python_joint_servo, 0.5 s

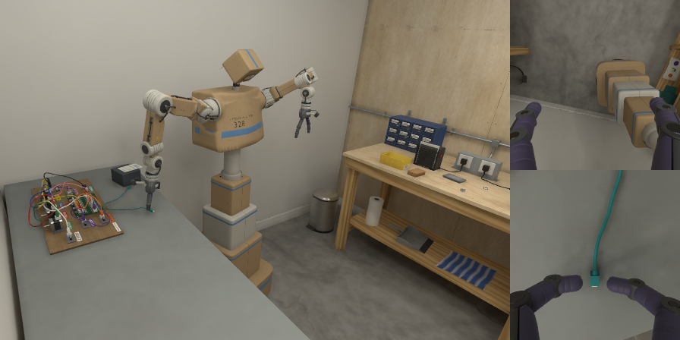R joints -21 113 -79 117 5 -10 -44, -3 -592 28, -9 -10 -99, -75 66 0, 25, tips 0 -21 130, 0 20 131. L joints 130 40 -104 124 -84 32 -98, 313 262 295, 0 0 -100, 0 -100 0, 126, tips 0 75 146, 0 -74 147. Torso joints 633. Base. Camera 1184 -1415 814, -54 75 -38, 80 60 6
right.servo_j([-0.369, 1.979, -1.372, 2.042, 0.094, -0.176, -0.769])
right.gripper.move(0.025)
right.move_thumb(0.000, -0.021, 0.130)
right.move_index(0.000, 0.020, 0.131)
left.servo_j([2.268, 0.703, -1.817, 2.160, -1.460, 0.552, -1.719])
left.gripper.move(0.126)
left.move_thumb(0.000, 0.075, 0.146)
left.move_index(0.000, -0.074, 0.147)
torso.move(0.633)
base.move(0.000, 0.000, 0.000)

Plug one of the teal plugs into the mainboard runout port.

right.servo_j([-0.374, 1.909, -1.339, 1.998, 0.065, -0.202, -0.795])
left.servo_j([2.267, 0.704, -1.817, 2.159, -1.460, 0.552, -1.720])
